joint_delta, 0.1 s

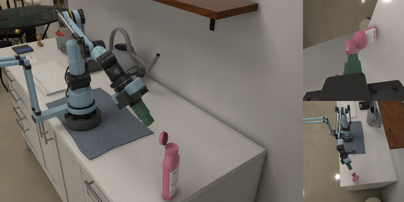R joints 7 2 98 23 56 48, 483 13 264, 60 26 -76, -66 -38 -65, 0. Camera 1110 -428 779, -70 51 -50, 59 81 0

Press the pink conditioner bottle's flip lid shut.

R500499501502499498501
